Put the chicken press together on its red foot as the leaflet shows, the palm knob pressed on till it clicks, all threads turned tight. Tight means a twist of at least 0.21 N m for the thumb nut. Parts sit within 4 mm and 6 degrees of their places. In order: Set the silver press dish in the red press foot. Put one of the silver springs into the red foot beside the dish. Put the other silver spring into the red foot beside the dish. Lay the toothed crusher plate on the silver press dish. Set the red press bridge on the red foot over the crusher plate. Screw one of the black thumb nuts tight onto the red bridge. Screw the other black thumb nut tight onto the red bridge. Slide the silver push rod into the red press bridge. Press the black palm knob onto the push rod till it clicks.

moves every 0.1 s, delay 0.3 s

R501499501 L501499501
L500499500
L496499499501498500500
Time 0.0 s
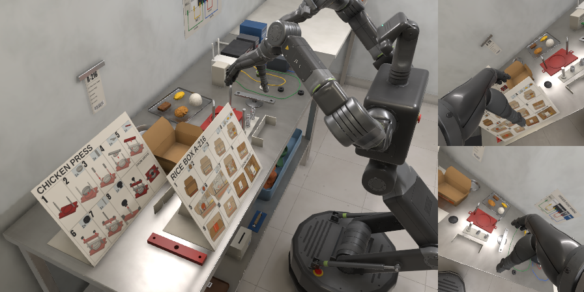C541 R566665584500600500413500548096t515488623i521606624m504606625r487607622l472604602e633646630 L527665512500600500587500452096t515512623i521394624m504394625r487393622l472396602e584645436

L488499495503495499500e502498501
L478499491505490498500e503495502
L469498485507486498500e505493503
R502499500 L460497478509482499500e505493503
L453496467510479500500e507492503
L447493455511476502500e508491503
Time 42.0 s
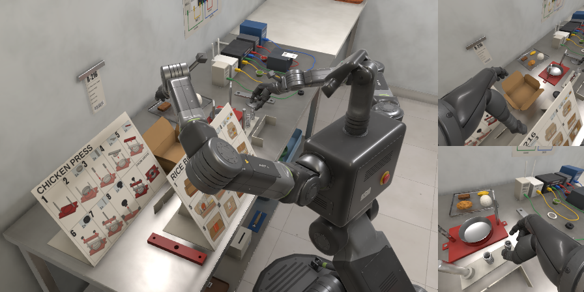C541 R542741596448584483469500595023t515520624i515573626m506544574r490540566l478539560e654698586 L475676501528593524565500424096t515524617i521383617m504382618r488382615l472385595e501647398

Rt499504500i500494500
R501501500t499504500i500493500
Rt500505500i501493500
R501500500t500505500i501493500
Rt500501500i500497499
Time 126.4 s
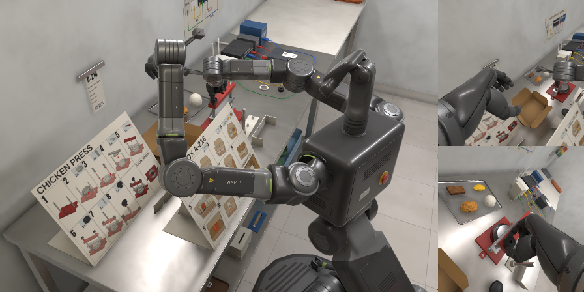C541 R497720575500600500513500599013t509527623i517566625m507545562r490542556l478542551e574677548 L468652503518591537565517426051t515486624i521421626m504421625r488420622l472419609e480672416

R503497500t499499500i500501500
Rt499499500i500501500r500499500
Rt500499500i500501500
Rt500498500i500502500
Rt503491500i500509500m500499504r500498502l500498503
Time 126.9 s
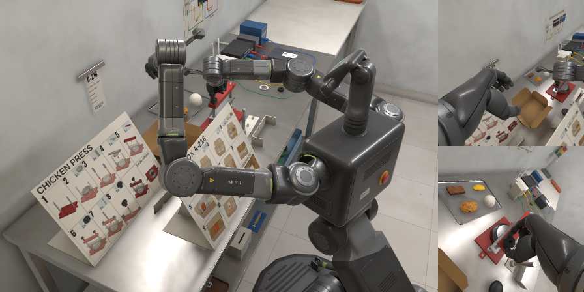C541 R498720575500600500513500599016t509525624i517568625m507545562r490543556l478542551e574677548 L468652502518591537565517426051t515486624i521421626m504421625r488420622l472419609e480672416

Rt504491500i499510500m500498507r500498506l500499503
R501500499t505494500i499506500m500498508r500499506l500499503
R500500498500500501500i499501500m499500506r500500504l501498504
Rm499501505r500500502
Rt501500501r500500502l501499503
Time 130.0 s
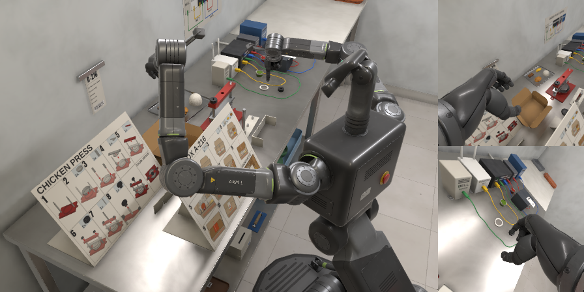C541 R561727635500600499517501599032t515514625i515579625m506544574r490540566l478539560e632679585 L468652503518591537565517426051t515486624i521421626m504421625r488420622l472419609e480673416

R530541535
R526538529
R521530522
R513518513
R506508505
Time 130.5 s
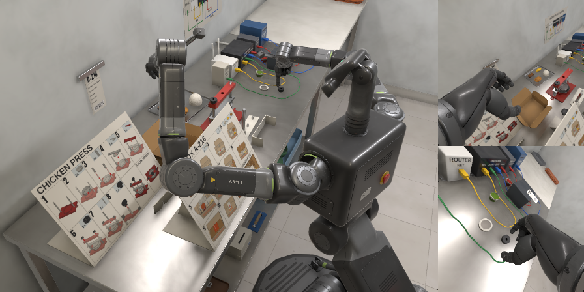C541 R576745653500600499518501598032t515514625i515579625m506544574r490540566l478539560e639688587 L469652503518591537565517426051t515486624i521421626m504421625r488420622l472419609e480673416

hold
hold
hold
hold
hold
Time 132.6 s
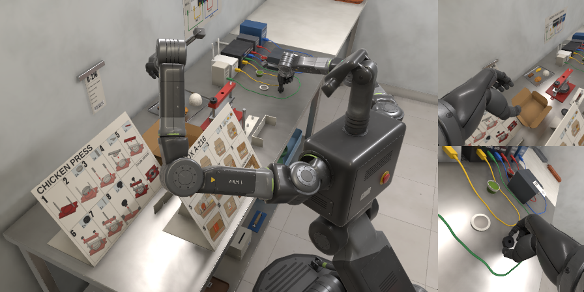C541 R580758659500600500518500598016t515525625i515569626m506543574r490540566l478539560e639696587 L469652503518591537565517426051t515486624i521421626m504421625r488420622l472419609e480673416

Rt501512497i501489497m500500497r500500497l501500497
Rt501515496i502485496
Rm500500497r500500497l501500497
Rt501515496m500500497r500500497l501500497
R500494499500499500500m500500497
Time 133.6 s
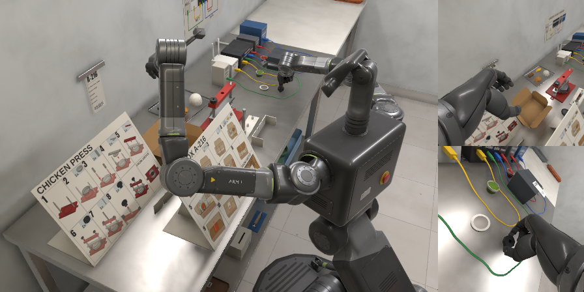C541 R580757659500600500518500598013t515527624i516567625m506544568r490540561l479539555e639695587 L469652503518591537565517426051t515486624i521421626m504421625r488420622l472419609e480673416

R471447479500478500500
R466452475500478500500m500501498r499501499l500501499
R462456471500478500500
R459460469500478501500
R456465467499478501500r500501499l500501499
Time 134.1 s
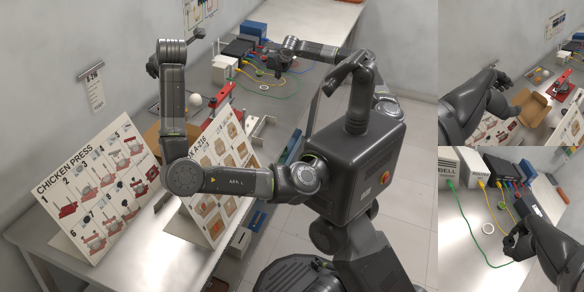C541 R572734653500600500490500599013t515527624i516567625m506544565r490541558l479540552e642686587 L469652503518591537565517426051t515486624i521421626m504421625r488420622l472419609e480673416

R454470466499477500500
R453476464500478500500
R451481463500478500500
R450486462500478501500
R451490462500478501500
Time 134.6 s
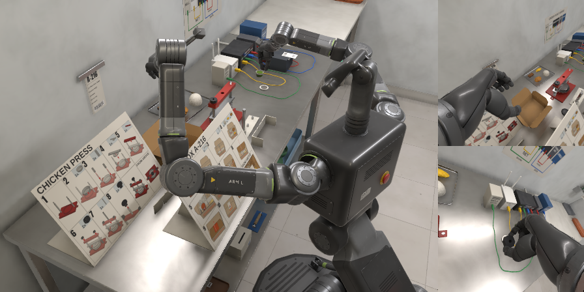C541 R552717638500600499455501589013t515527624i516567625m506545563r490542556l478542551e635679585 L469652503518591537565517426051t515486624i521421626m504421625r488420622l472419609e480673416

R452496463500478500500
R455500465500478500500
R461504470499479500500
R473506478499481501500
R485507487500486501500
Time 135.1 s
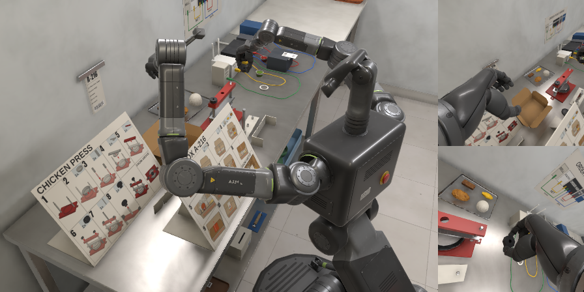C541 R529711621501600500426500567013t515527624i516567625m506545563r490542556l478542551e621677582 L468652503518591537565517426051t515486624i521421626m504421625r488420622l472419609e480673416

R495507494
R500506498
hold
hold
hold
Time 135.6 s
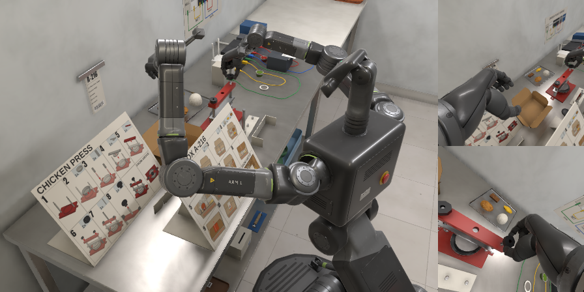C541 R516714611501600500411501545013t515527624i516567625m506545563r490542556l478542551e612681580 L468652503518591537565517426051t515486624i521421626m504421625r488420622l472419609e480672416

hold
hold
R503499501
R503499501
R503499501
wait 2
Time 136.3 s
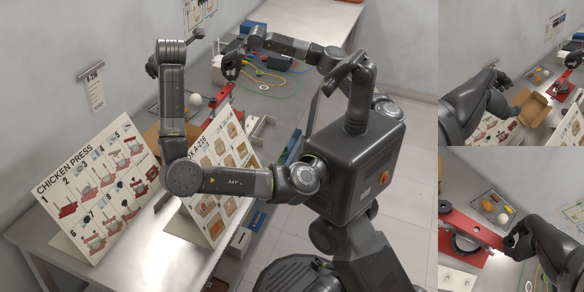C541 R516715611500600500411500546013t515527624i516567625m506545563r490542556l478542551e612681580 L468652502518591537565517426051t515486624i521421626m504421625r488420622l472419609e480673416

hold
R502500499
R502502498
R502504497
R501505498
R501505499
R501506500
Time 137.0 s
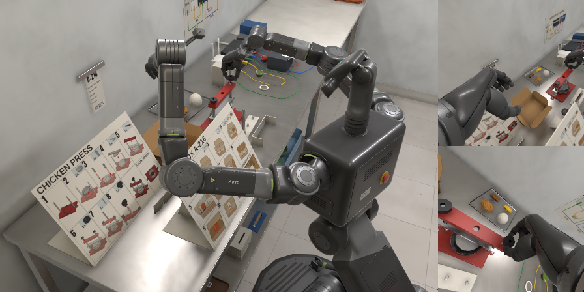C541 R516715611500600500411500546013t515527624i516567625m506545563r490542556l478542551e613681580 L468652502518591537565517426051t515486624i521421626m504421625r488420622l472419609e480673416

R502505499
hold
Rt503514496r500501499
R502499500
hold
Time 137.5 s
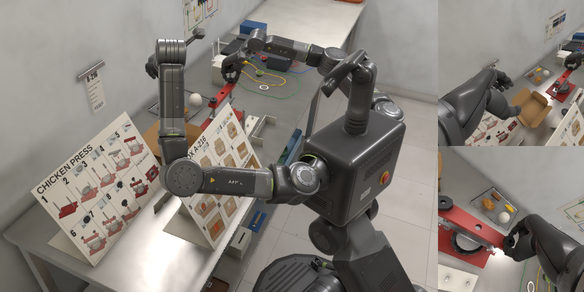C541 R516718611500600500411500546013t515528624i516567625m506545563r490542556l478542551e613683581 L468652502518591537565517426051t515486624i521421626m504421625r488420622l472419609e480673416

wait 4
R502498499499499501500t501507498i501492498
R502498498t500499500i500499500
R503498498i500501500
R505498497t500498500i500501500
R507498497t500498500i500501500
R508499497t500497500i500501500
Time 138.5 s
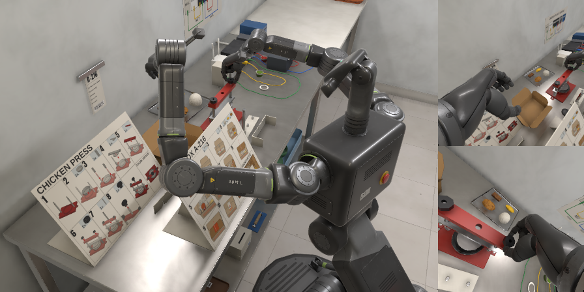C541 R516718611499600499411500545015t515527624i515569626m506545563r490543556l478542550e613683581 L468652503518591537565517426051t515486624i521421626m504421625r488420622l472419609e480673416

R512499501t500492500i501504499m500499504r500499504l500499503
R516499505i501503499m500498507r500499503
R520499506t500494500m500498507r500498507l501498506
R521500503m500500506r500499504l500499503
R520500496i500493499m500501504l501498503
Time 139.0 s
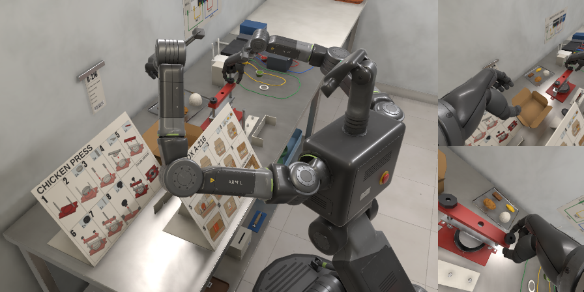C541 R519718610499600499410500545025t515521624i515579626m506544565r490542558l478541552e616683582 L468652502518591537565517426051t515486624i521421626m504421625r488420622l472419609e480673416

R516499489i500489499m500501503r500500502l501499503
R510499483i501487499
R503498480i502488500m500500501r500500502
R494499479i503491500r500500502l500500501
R487500483i502497501
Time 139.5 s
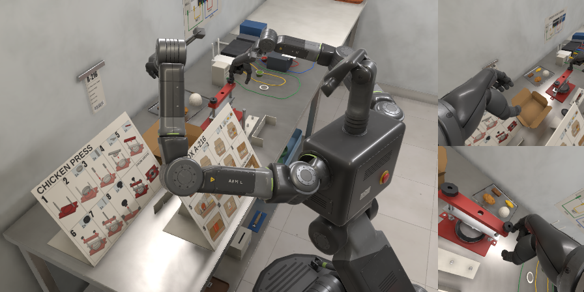C541 R527718610499600499411500546030t515517624i513582624m506543573r490541563l479539558e625683584 L469652503518591536565517426051t515486624i521421626m504421625r488420622l472419609e480673416

R484500492i500502501
R484500499i499506501
R486499506
R489499511i499507500
R494499516i499507500
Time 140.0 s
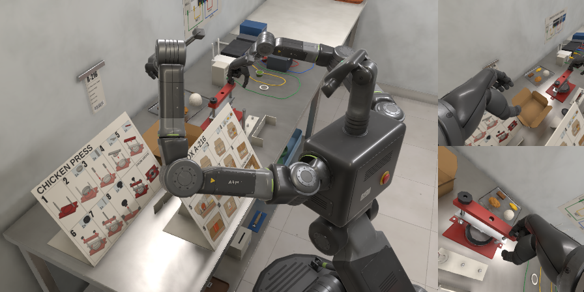C541 R523718603500600499411500545025t515517624i516571625m506543574r490541565l479539559e623683584 L468652502518591537565517426051t515486624i521421626m504421625r488420622l472419609e480673416

R500499519i498507500
R508499519
R515499516i498502500
R519499509
R520498501i500497500
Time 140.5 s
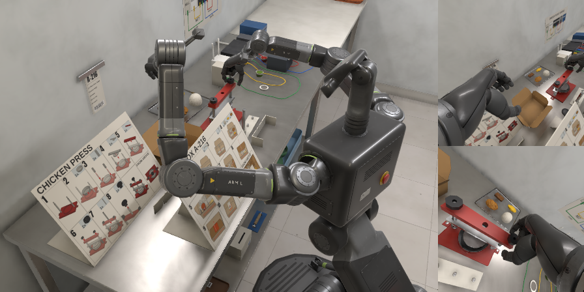C541 R518718608500600499410500544029t515517624i515579625m506543574r490541565l479539559e616683582 L468652502518591537565517426051t515486624i521421626m504421625r488420622l472419609e480673416

R518498494i500494500
R515498488i501492500
R509499483i502490500
R503498479i503489500
R494499478i503490500
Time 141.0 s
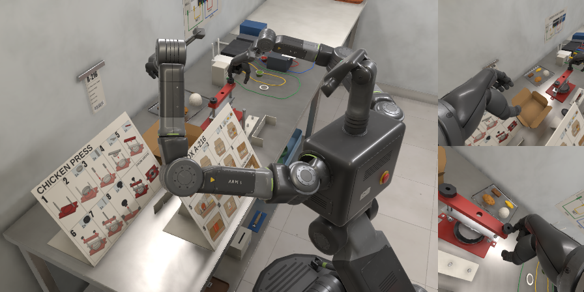C541 R526718611499600499411500545032t515517624i513584625m506543574r490541565l479539559e623684584 L468652503518591537565517426051t515486624i521421626m504421625r488420622l472419609e480673416

R487499482i502496500
R482500490i501500501
R482500498i500503500
R486500506i500506500
R490499511i499505500
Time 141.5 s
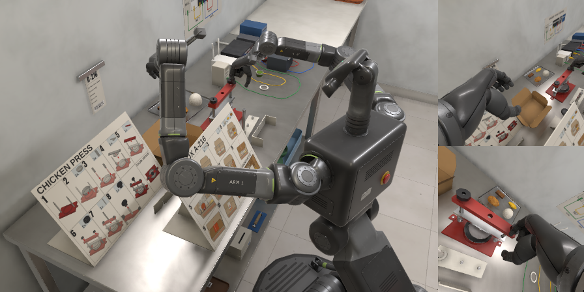C541 R525718604499600499411500545025t515517624i516570625m506543574r490541565l479539559e625683584 L469652502518591537565517426051t515486624i521421626m504421625r488420622l472419609e480673416

R495499515i499506501
R500499518i498506501
R508499518i498505500
R514499516
R519499510
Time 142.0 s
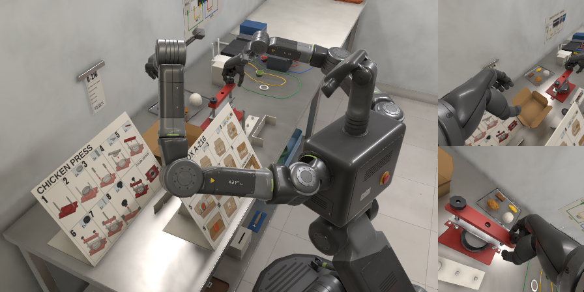C541 R518718606500600499410500544027t515517624i516575626m506543574r490541565l479539559e617683582 L468652502518591537565517426051t515486624i521421626m504421625r488420622l472419609e480673416

R521499502i499496500
R520499495i499494500
R516499488i500491500
R510498483i502489500
R503498479i502488499
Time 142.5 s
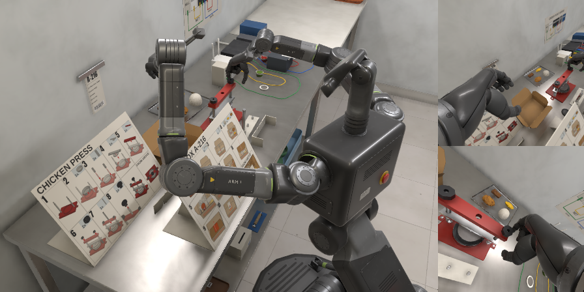C541 R525719612499600499411500545032t515517624i513584625m506543574r490541565l479539559e623684584 L468652503518591537565517426051t515486624i521421626m504421625r488420622l472419609e480672416

R494499478i502490499
R487499481i502497500
R483500489i501501500
R483500497i501504501
R486500506i500505500
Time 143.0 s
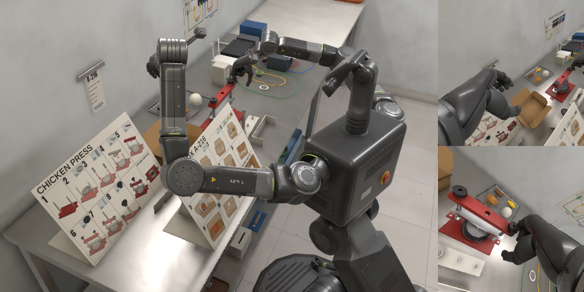C541 R526718604499600499411500545024t515517624i515569624m506543574r490541565l479539559e625683584 L469652502518591537565517426051t515486624i521421626m504421625r488420622l472419609e480673416

R489499511i499507501
R495498515i499506500
R501498518i498507501
R508499519
R514500516
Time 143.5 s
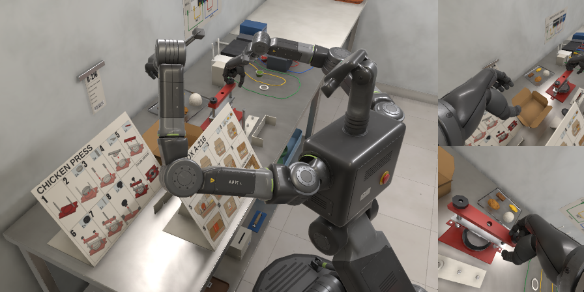C541 R518719605500600499410500544025t515517624i516572625m506543574r490541565l479539559e618683583 L468652502518591537565517426051t515486624i521421626m504421625r488420622l472419609e480673416

R519500509
R521499502i499496500
R519499494i500494500
R515499488i501493499
R509499483i502491499
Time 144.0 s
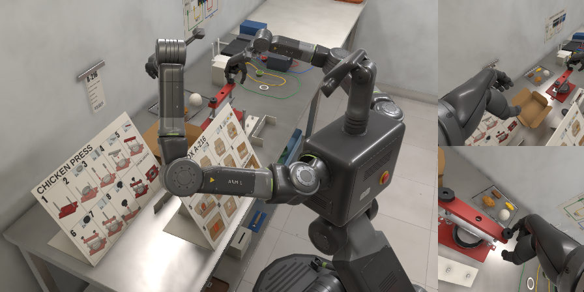C541 R522719612499600499411500545030t515517624i514582626m506543574r490541565l479539559e619684583 L468652503518591536565517426051t515486624i521421626m504421625r488420622l472419609e480672416

R502499479i502490499
R494499478i502492500
R487499481
R483500490i501502501
R482500497i501505501
